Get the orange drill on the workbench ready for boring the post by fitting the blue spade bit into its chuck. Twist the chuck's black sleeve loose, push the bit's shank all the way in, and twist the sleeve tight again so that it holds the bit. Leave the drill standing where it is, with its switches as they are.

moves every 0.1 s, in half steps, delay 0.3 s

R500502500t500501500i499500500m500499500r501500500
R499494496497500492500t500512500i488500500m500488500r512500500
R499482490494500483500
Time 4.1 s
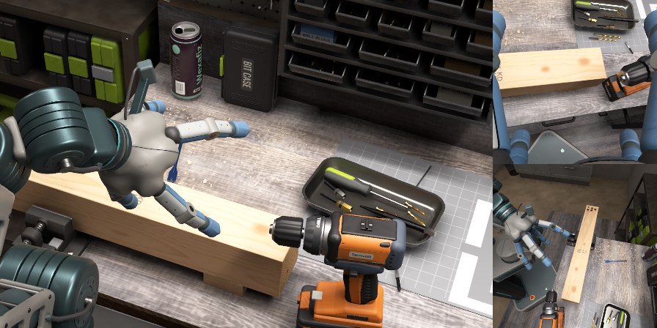C543 R489689448546569556542538418160t500407658i593500658m500593658r407500658e432685367

R497478490486502474500t500511500i489500500m500489500r511500500
R499482494475506467500t500510499i490500499m500490499r510500499
R504498501465512466500t500511500i489500500m500489500r511500500
R511514507460514471500t500511500i489500500m500489500r511500500
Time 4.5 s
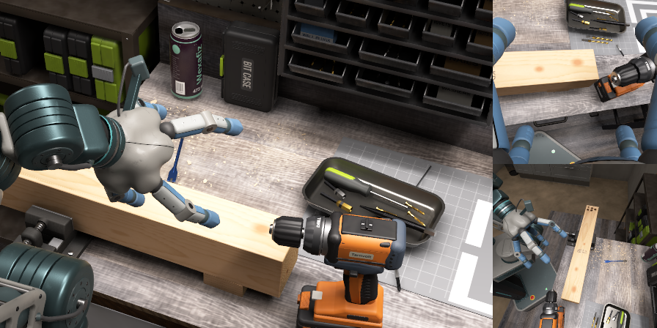C543 R489685447554566552546529416144t500419658i582500658m500582658r418500658e423683370

R517530508457516478500t500512500i489500500m500489500r511500500
R524538511453516482500t500511500i489500500m500489500r511500500
R524544515451516485500t500511500i489500500m500489500r511500500
R527550517450514487500t500511500i489500500m500489500r511500500
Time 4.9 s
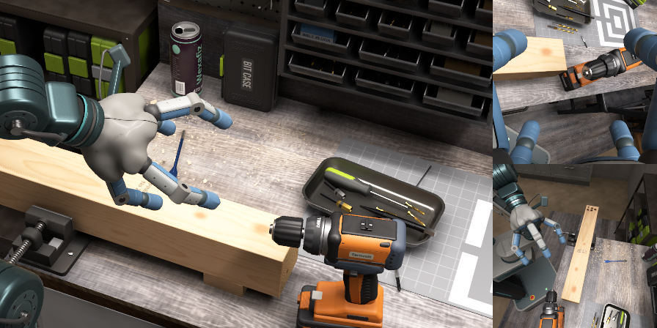C543 R492687447571565527540495409119t500432658i570500658m500570658r430500658e407667380

R531552518450510489500t500505500i490500500m500490500r510500500
R535552517450506491500t500505500i495500500m500496500r504500500
R540550515449502493500i496500500m500496500r504500500
R544546512449498493500t500505499i495500499m500495499r505500499
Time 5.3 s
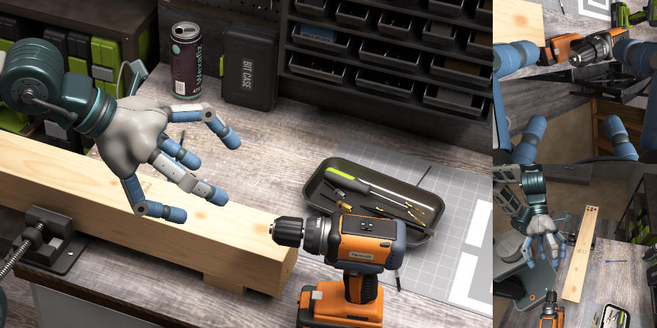C543 R498697450578562494529455416093t500445658i556500658m500556658r444500658e413657399

R539538507457494496500t500501500i499500500m500499500r501500500
R531528504467492498500i499500500m500499500r501500500
R520518501480494499500
hold
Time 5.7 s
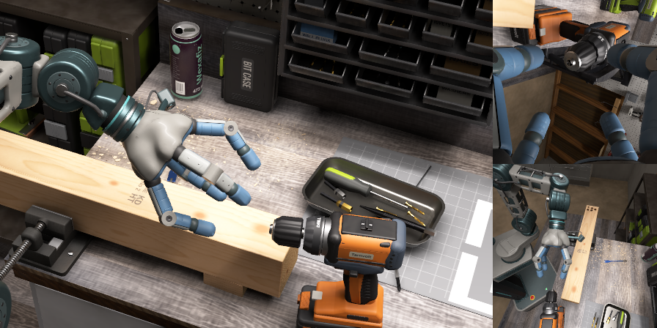C543 R506705452581554476528430435086t500448657i553500657m500553657r447500657e420656418

hold
hold
hold
hold
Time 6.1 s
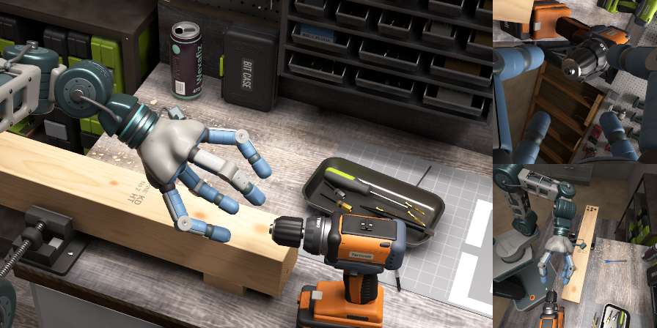C543 R509707452582551474529424442087t500447658i553500658m500554658r447500658e422657421

hold
R500504498
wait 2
R502504500t500501500i499500500m500499500r501500500
R512510498t500505500i495500500m500495500r505500500
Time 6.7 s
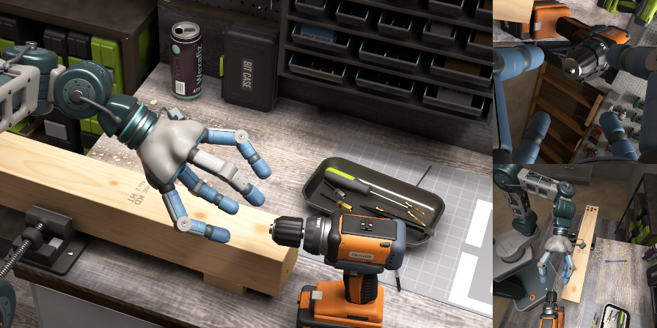C543 R509707451582551474529424442087t500447658i553500658m500554658r447500658e422657421

R523516493
R535524489t500505500i495500500m500495500r505500500
R542530486t500505500i495500500m500495500r505500500
R545530488t500505500i495500500m500495500r506500500
R539526491t500506500i494500500m500494500r506500500
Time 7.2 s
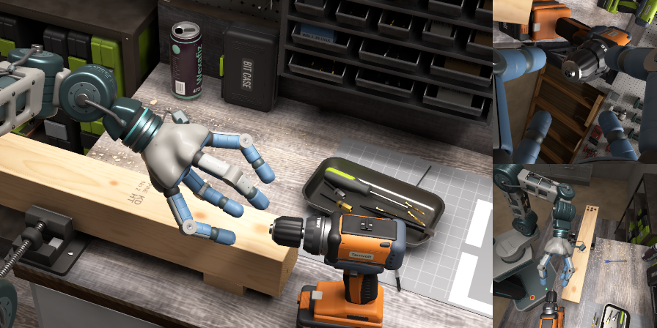C543 R512709450582551474529424442080t500451658i550500658m500550658r450500658e423657422

R529522490t500506500i494500500m500494500r506500500
R521516493t500506500i494500500m500494500r506500500
R512510496t500506500i494500500m500494500r506500500
Rt500506500i494500500m500494500r506500500
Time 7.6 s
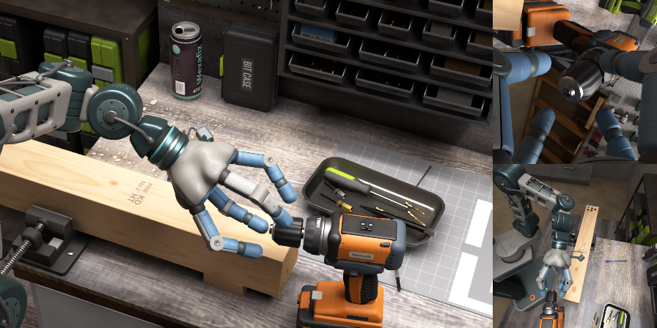C543 R521715448582551473529424442068t500457658i544500658m500544658r456500658e427657423

Rt500506500i494500500m500494500r506500500
Rt500506500i494500500m500494500r506500500
Rt500506500i494500500m500494500r506500500
Rt500506500i494500500m500494500r506500500
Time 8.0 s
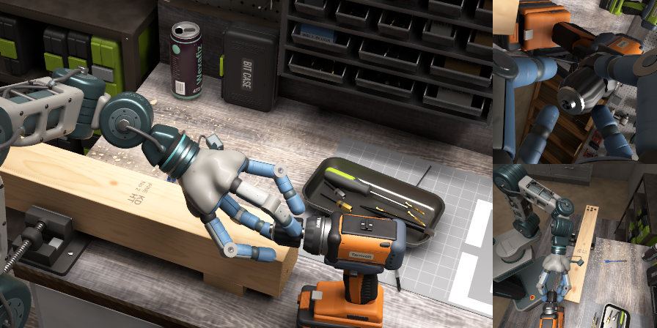C543 R523716447582551474529424442052t500466658i536500658m500537658r464500658e428657424

R500502500t500506500i494500500m500499500r506500500
Rt500506500i494500500m500500499r506500500
Rt500506500i500500499r506500500
Rt500502499i497500499m500497499r501500499
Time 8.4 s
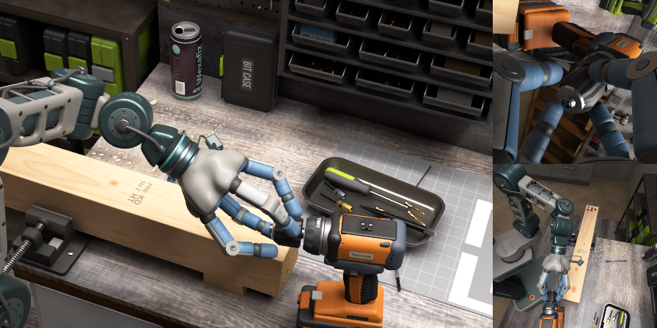C543 R523716447582551474529424442042t500472658i531500658m500533658r470500658e428657424

Rt500509495i484500493m500483494r514500493
Rt500516491i472500487m500472488r524500487
Rt500517491i472500486m500471487r526500486
Rt500517492i471500486m500471487r526500487
Rt500519490i468500483m500468484r529500484
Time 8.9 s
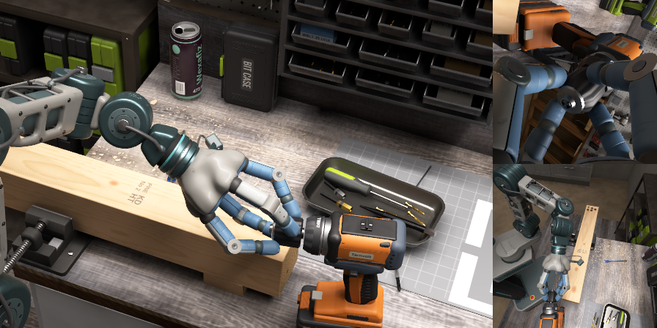C543 R523716447582551474529424442037t500476657i528500657m500532657r474500657e428657424

Rt500521489i465500481m500465482r532500482
R500502500504500499500t500522488i464500479m500464481r534500480
R500502498516500498500
R500504498530500496500
R500504498536500497500
R500504498538500497500
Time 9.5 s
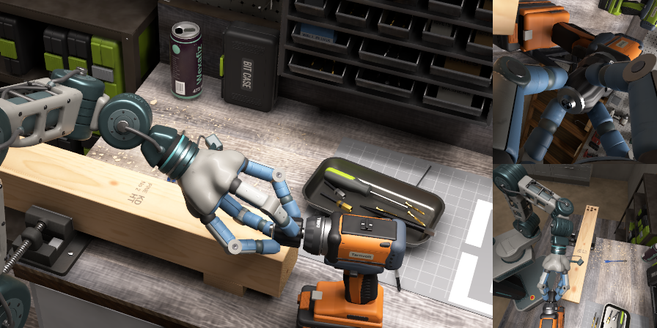C543 R523716447583551478528428437036t500477657i528500657m500532657r475500657e427657422

R500504498538500497500
R500504498538500497500
R500504498538500497500
R500504498536500495500
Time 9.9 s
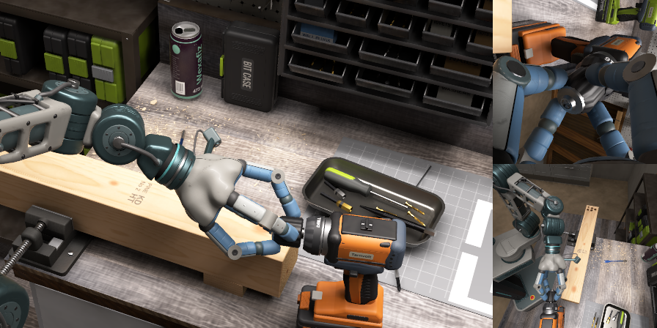C543 R523716447585552490526444422036t500477656i528500657m500532657r475500657e422656413

R500504498524500497500
hold
hold
Rt500517492i472500486m500472487r526500487
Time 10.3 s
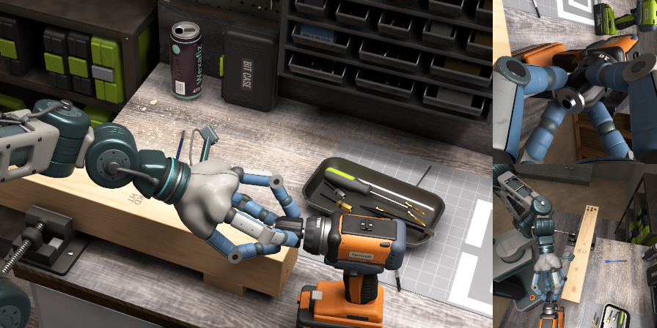C543 R523716447587550503524463410036t500477656i528500657m500532657r475500657e416657407

Rt500506497i490500496m500490496r509500496
R500504500500500502500t500499500i501500500m500501500r499500500
Rt500497500i503500500m500503500r497500500
Rt500495500i505500500m500505500r495500500
Rt500480500i516500500m500517500r482500500
Ri519500499m500519499
Ri512500499m500511499
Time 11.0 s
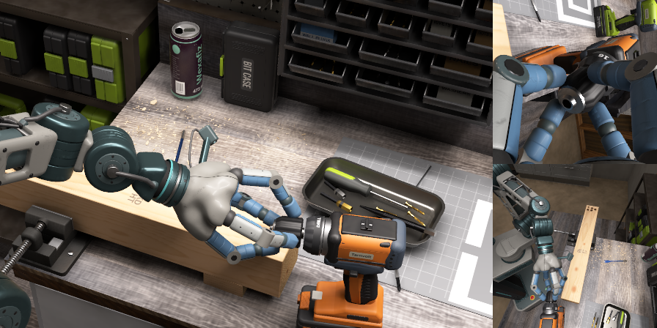C543 R523716447586550503524463410045t500472657i533500658m500536657r471500657e416657407

Rt500495500i503500500m500499500
hold
hold
Ri499500500
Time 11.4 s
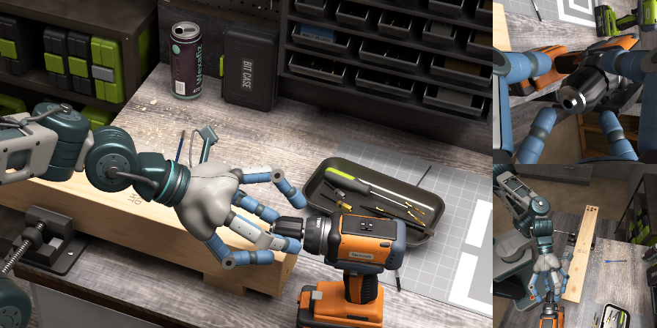C543 R523716447586551503524463410074t500455657i546500657m500548657r455500657e416657407

R496500501
R476486501498498502500
R452472505497492506500
R433458515488478514500
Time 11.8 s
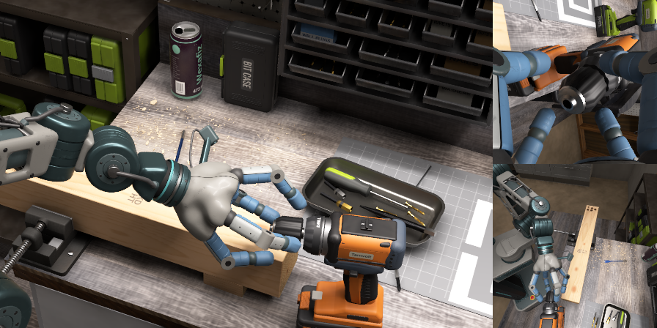C543 R523716447586551503524463410071t500455657i545500658m500545658r455500657e416657407

R429454528479466521500
R439458539473458524500
R454470545469454522500
R464480549464452519500
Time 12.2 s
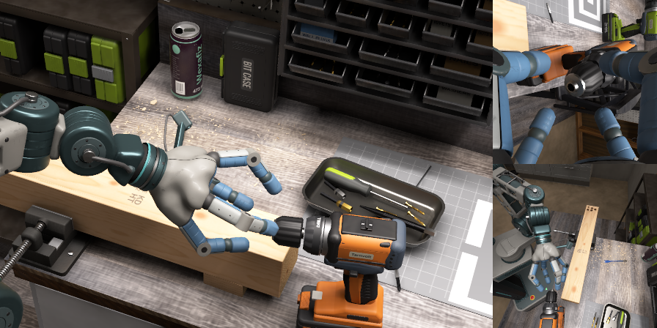C543 R510708450580559510540459418071t500455657i545500657m500545658r455500657e409659397

R471486551464450515500
R475490552463450513500
R477494552465452511500
R479500551465452509500
